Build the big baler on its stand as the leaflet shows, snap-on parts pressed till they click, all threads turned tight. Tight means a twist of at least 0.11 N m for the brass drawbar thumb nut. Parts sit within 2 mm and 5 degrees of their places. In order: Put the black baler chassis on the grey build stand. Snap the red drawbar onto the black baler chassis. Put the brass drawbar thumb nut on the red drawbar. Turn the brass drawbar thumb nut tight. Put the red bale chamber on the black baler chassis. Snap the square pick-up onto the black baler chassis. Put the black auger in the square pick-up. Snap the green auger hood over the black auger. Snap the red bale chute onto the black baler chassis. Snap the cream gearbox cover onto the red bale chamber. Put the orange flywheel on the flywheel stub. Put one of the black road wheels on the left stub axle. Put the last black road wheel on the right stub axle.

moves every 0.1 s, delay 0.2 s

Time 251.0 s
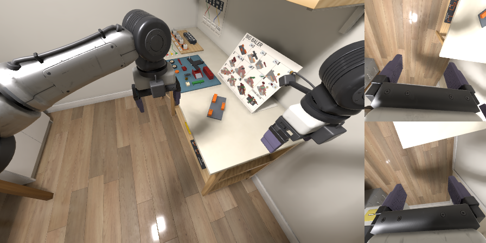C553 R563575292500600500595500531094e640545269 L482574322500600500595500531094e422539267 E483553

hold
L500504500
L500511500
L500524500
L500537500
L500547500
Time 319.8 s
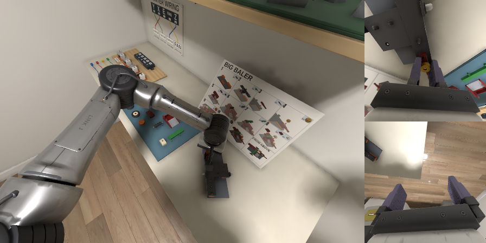C554 R588574220500600500584500445094e618544146 L527640310500600500409500541020e452568330 E534554

hold
L500500500500504500500
L500500500500523500500e500497500
L500500500500544500500
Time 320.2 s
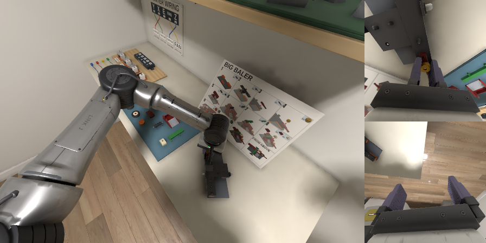C554 R588574220500600500584500445094e618544146 L527640310500600500409500542020e452568330 E534554

L500500500500555500500e500498500
L500500500500557500500
L500500500500557500500e500499500
L500500500500553500500
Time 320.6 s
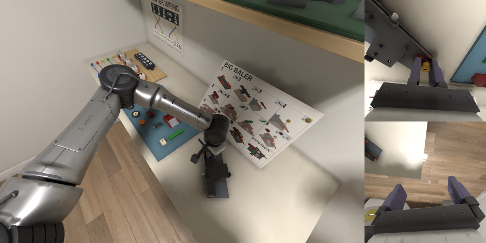C554 R588575220500600500584500445094e618544146 L527640310500600500459500591021e452568330 E534554

L500500500500533500500
L500500500500513500500
hold
hold
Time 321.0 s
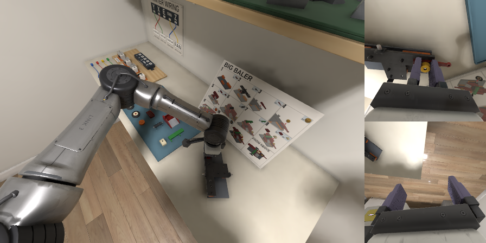C554 R588575220500600500584500445094e618545146 L527640310500600500508500600020e452568330 E534554

L500500500500500500490
L500500500500501500500
L500500500500504500500
L500500500500506500500
L500500500500508500500
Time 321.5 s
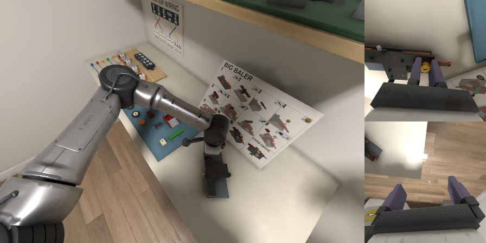C554 R588575220500600500584500445094e618545146 L527640310500600500510500599020e452568330 E534554

L500500500500508500500
hold
L500500500500502500500
hold
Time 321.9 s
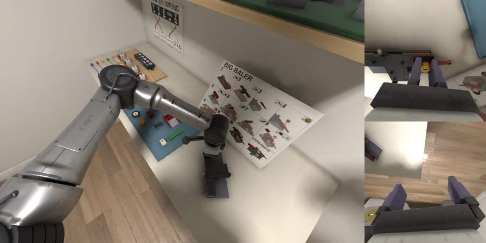C554 R588575220500600500584500445094e618545146 L527640310500600500519500598019e452568330 E534554

hold
L500500500500501500510
L500500500500501500507
Le500498500
hold
L500500500500492500500
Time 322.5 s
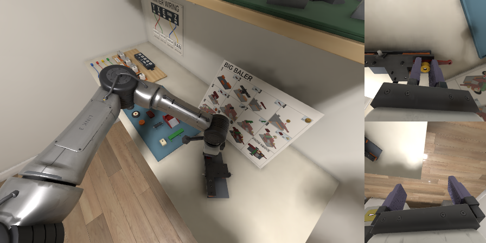C554 R588575220500600500584500445094e618544146 L527640310500600500520500598029e452568330 E534554

L500500500500478500500
L500500500500468500500e499497500
L500500500500465500500
L500500500500472500500
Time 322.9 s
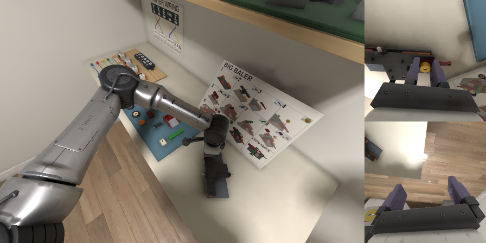C554 R588575220500600500584500445094e618545146 L527640310500600500506500600026e452568330 E534554

L500500500500486500500
hold
L500500500
L500500500500501500473
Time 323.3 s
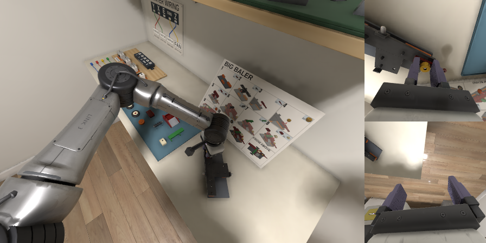C554 R588574220500600500584500445094e618544146 L527639310500600500468500595026e452567330 E534554

hold
hold
hold
L500500500
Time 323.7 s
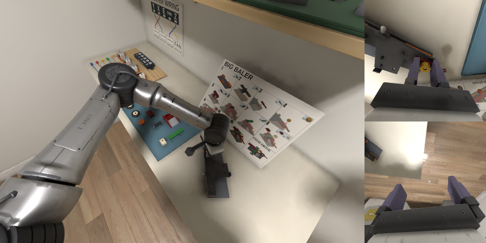C554 R588574220500600500584500445094e618544146 L527639310500600500469500595020e452567330 E534554

hold
L500500500500512500500
L500500500500534500500
L500500500500539500500e500497500
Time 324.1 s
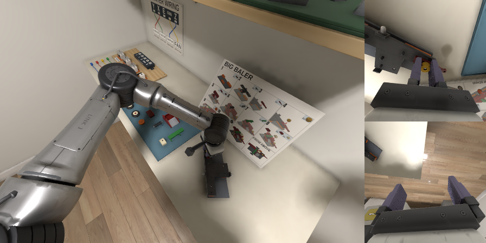C554 R588574220500600500584500445094e618544146 L527639310500600500474500597019e452567330 E534554

L500500500500523500500
hold
hold
hold
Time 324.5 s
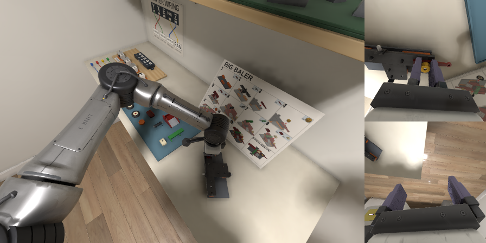C554 R588574220500600500584500445094e618544146 L527639310500600500509500600019e453567330 E534554

L500500499500501500510
hold
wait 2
L500500500
hold
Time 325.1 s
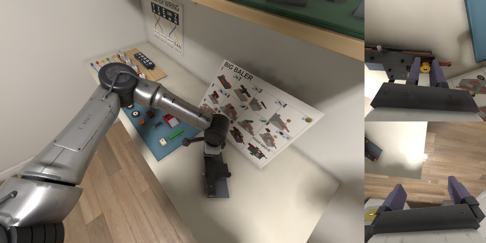C554 R588574220500600500584500445094e618544146 L527639310500600500509500600028e453567330 E534554

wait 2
L500497500
L500492500500500500515
L500484500
L499479502500498500500
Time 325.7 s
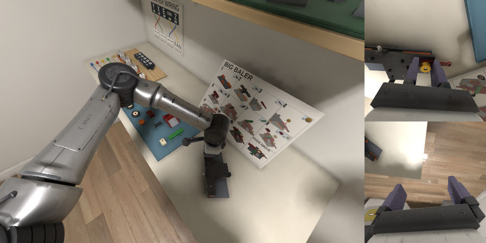C554 R588574220500600500584500445094e618544146 L527638310500600500510500600029e452566330 E534554

L494477514500490500500
L489479526500480500500
L487485530500473500500
L488492527500469500500e485493501
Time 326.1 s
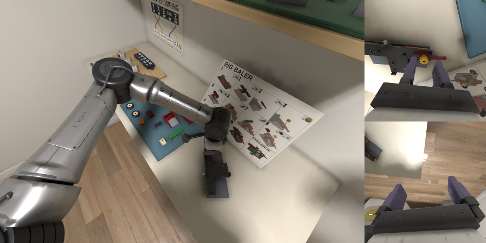C554 R588574220500600500584500445094e618544146 L526630314500600500500500600044e447561330 E534554

L489497525500468500500
L489498526500468500500
L489499526500468500500
L489499525500468500500
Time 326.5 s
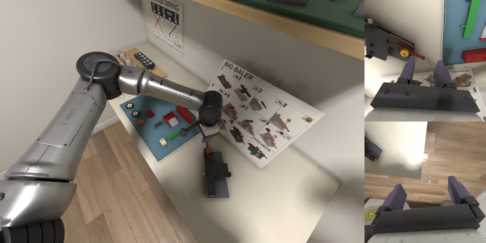C554 R588574220500600500584500445094e618544146 L521626325500600500456500590044e441560331 E534554

L489499525500468500500e490497500
L489499526500468500500
L489500526500468500500
L489500526500468500500
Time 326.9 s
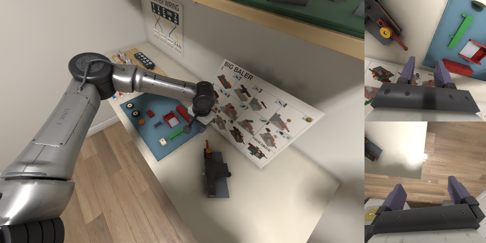C554 R588574220500600500584500445094e618544146 L516626336500600500420500560044e436559331 E534554

L489501525500468500500
L489501525500468501500e495498500
L490502525500468501500
L490501526501468500500
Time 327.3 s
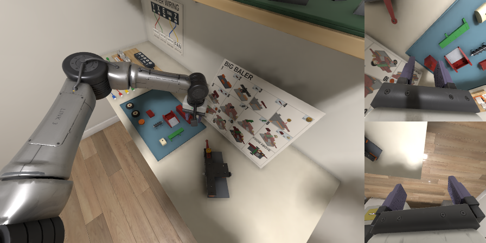C554 R588574220500600500584500445094e618544146 L512626346501600500402501522044e433560331 E534554

L489503526501468500500
L488503525500469500500
L489506524500471500500e499501500
L491509522501474500500
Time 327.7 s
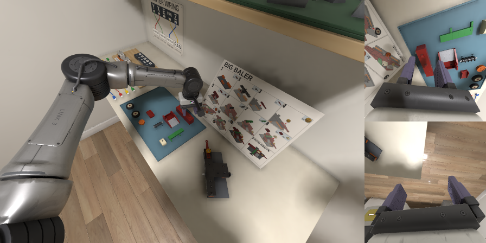C554 R588575220500600500584500445094e618544146 L506627358500600500405500469044e432562331 E534554

L495517514501482500500
L498524506500489500500
L499521501
L500513500
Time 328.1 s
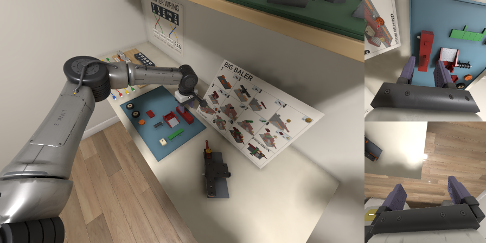C554 R588574220500600501584500445094e618544146 L503633366500600500420500440044e433565331 E534554

L500506501
hold
hold
hold
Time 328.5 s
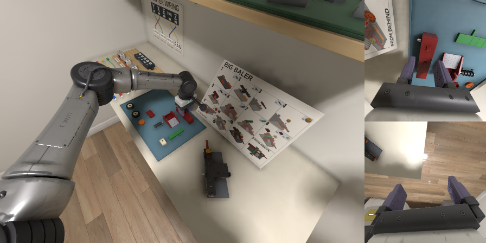C554 R588574220500600500584500445094e618544146 L503638366500600500421500438044e433567332 E534554

L500505499
L500512499
L500517499
L500517500
L500512500
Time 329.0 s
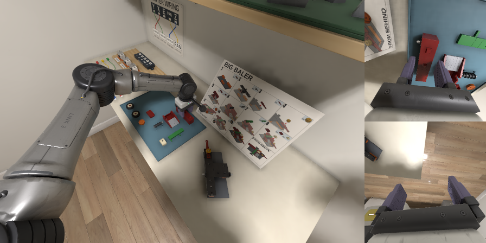C554 R588574220500600500584500445094e618544146 L503641366500600500421500438044e433568332 E534554

L500507500
L500503500
hold
L500500500500500500460
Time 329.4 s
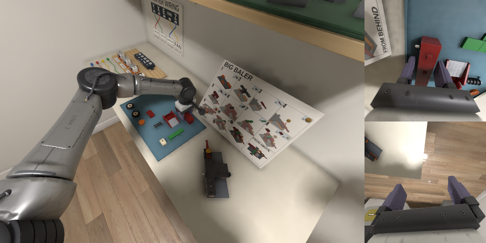C554 R588574220500600500584500445094e618544146 L503646366500600500421500438044e434571332 E534554

L500500500500500500460
L500500500500500500460
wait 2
L500500500500500500462
hold
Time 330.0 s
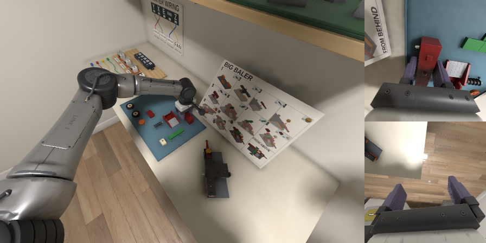C554 R588574220500600500584500445094e618544146 L503646366500600500421500438030e434571332 E534554

hold
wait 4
Re500500500 L500490500e500491500
L501479498500499500500
L504468491500492500500
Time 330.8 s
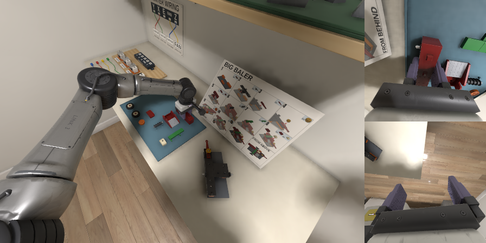C554 R588574220500600500584500445094e618544146 L503646366500600500421500438029e434570332 E534554

L506464481500484500500
L508469473500477500500
L509480470500472500500e498482498
L510488468499469500500e502484498
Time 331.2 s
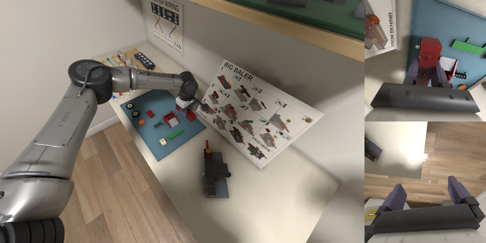C554 R588574220500600500584500445094e618544146 L505632360500600501432501426029e431562331 E534554

L510492468499468500500
L510494468500468500500
L510495467500468500500
L511496467499468500500
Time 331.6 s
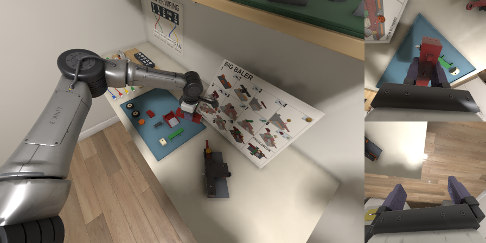C554 R588574220500600500584500445094e618544146 L509627347500600500472500404029e433557331 E534554

L511498467499468500500e511493499
L510499467500468500500e512489498
L510499467500468500500
L510499467500468500500
